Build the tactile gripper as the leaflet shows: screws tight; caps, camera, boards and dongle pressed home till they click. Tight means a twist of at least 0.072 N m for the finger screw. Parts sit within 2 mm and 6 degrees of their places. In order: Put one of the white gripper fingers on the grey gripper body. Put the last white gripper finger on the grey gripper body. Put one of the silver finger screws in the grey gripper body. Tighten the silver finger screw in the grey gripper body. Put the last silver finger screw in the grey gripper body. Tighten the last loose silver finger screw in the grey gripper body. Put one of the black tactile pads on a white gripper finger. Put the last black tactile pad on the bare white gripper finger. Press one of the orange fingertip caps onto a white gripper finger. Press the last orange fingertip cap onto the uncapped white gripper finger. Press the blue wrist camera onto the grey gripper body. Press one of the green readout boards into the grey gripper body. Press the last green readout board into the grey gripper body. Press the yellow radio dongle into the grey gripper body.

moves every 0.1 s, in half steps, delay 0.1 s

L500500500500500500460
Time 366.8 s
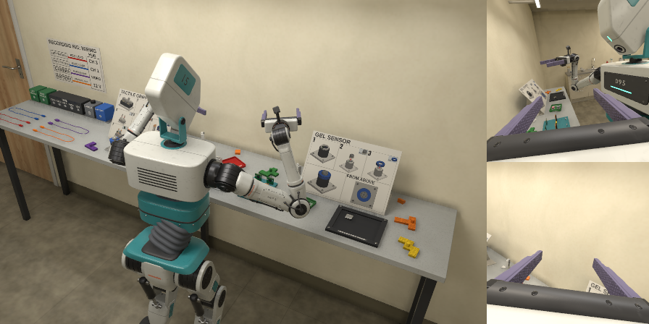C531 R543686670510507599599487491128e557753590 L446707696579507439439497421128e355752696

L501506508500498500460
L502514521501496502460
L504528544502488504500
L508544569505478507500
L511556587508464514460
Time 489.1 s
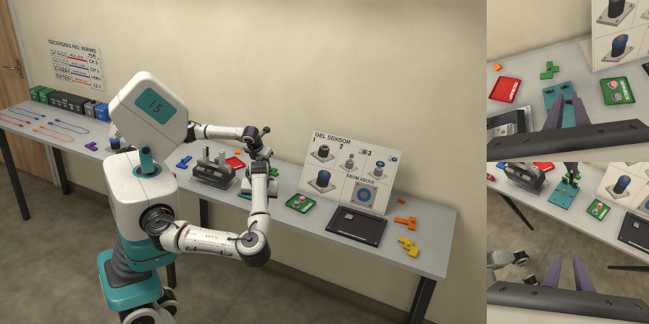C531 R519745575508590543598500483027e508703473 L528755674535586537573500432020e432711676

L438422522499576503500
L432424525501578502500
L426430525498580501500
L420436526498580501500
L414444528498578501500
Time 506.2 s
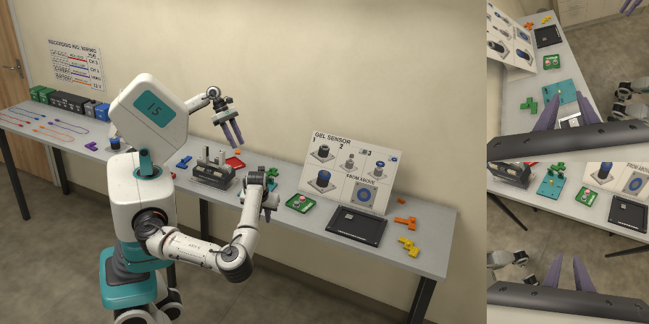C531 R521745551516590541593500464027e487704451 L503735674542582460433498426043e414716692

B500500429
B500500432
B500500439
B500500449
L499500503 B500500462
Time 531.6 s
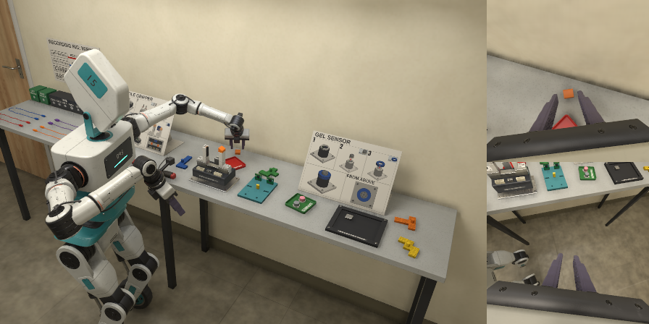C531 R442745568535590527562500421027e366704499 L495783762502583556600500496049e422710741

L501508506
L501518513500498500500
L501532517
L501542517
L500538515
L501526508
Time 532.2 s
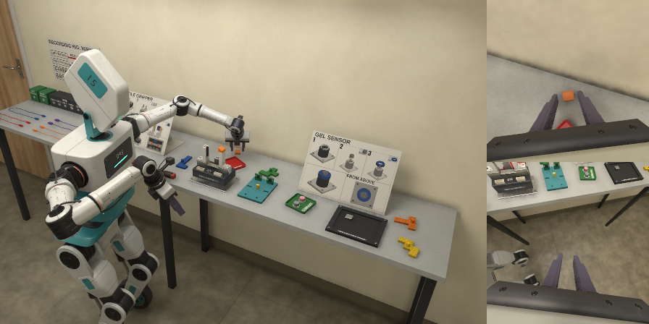C531 R442745568535590527562500421027e366704499 L495790766501583556600500497049e424713741

L502512504
hold
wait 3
L500500500500500500460
L500500500500500500460
L500500500500500500460
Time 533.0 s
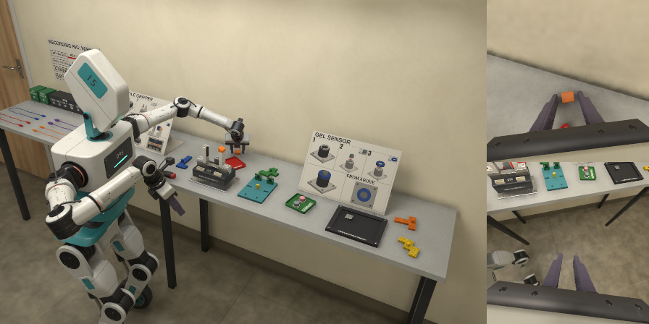C531 R442745568535590527562500421027e366704499 L496792767501583556600500497049e424714740

L500500500500500500460
L500500500500500500490
L500500500500500500490
L500494500500500500490
L500482500
L496462495500504500500
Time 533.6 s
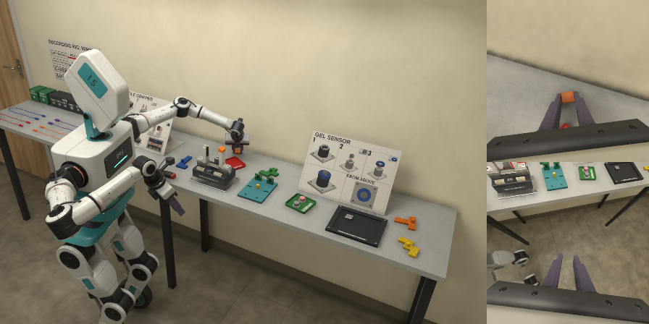C531 R442745568535590527562500421027e366704499 L496791767501583556600500497029e423713741

L493440488500508500500
L484426478500516500500
L476420465500528500500
L471418454501542502500
L471422447501556502500
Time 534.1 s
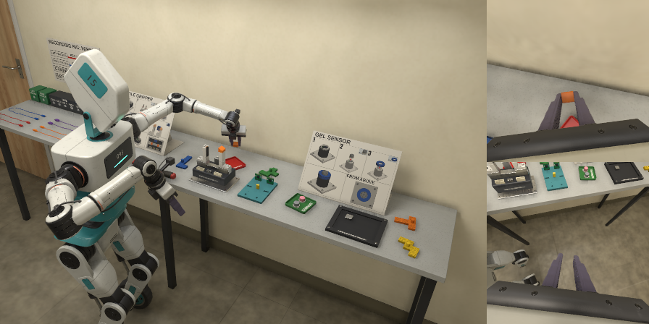C531 R442745568534590527562500421027e366704499 L492773761512583555598499480029e411710750

L472428445501566502500
L472434445501572502500
L471438443501572502500
L470440441499572503500
L470444439499574503500
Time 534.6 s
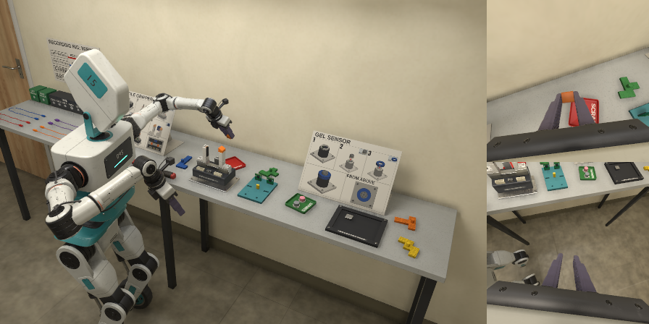C531 R442745568534590527562500421027e366704499 L483754746542582538567500425029e392719759

L468446435500574500500e459540507
L465448432500574500500
L461450430499574503500
L458454427499574503500
L451456421499572503500
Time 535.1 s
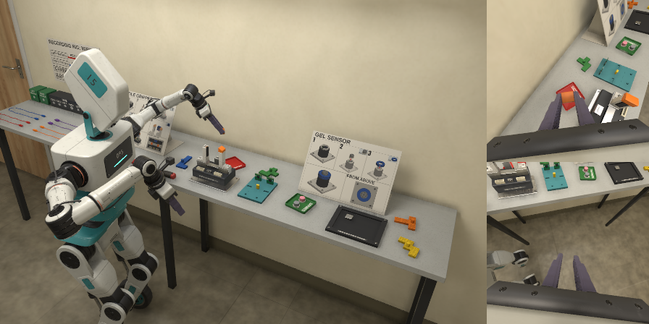C531 R442745568535590527562500421027e366703499 L474740728556583503504501400029e384727761

L444466415499566503500
L440482410498554501500e500510500
L446506419498540501500e497518499
L456534438499526503500
L473548462499514503500
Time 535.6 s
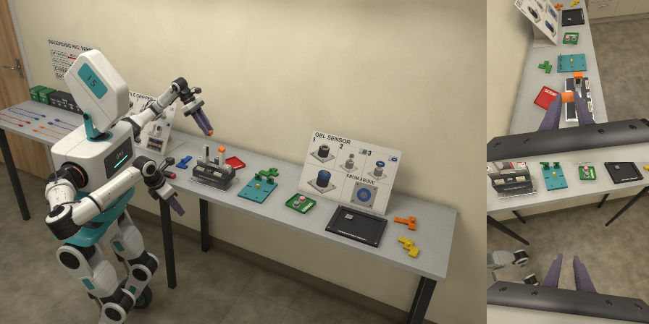C531 R442745568535590527562500421027e366704499 L459735707551583476457501410029e383731760

L488546481498506501500
L496530495
hold
L500502500
hold
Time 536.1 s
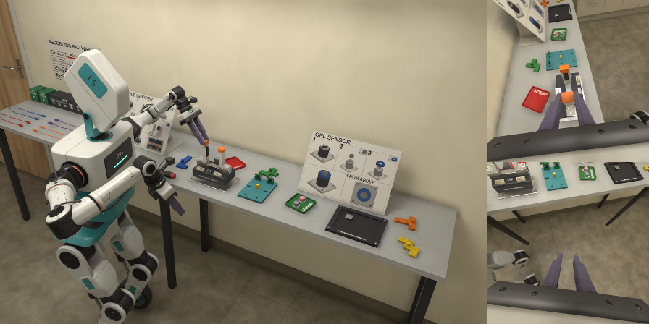C531 R442745568535590527562500421027e366704499 L456744703550583474453500412029e379735760

hold
hold
L502506499
L504512498
L502516499
L500518500
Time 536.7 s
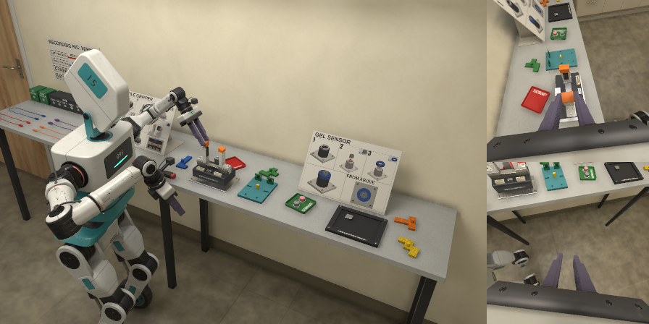C531 R442745568535590527562500421027e366704499 L457745703550583474453500412029e378735760

L500518500
L500514500
hold
hold
hold
L499506498
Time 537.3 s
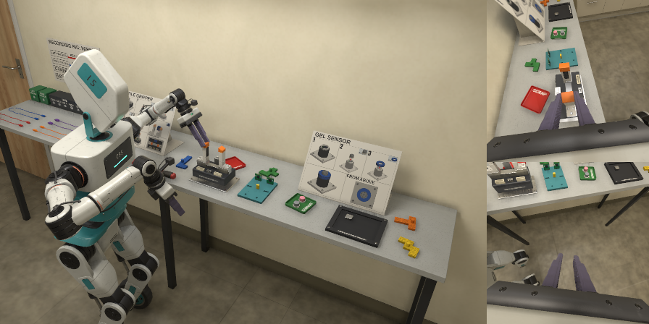C531 R442745568535590527562500421027e366704499 L456747703550582474453500412029e376736760

L499498498
hold
hold
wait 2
L499496498500502500515
L499496498500502500510
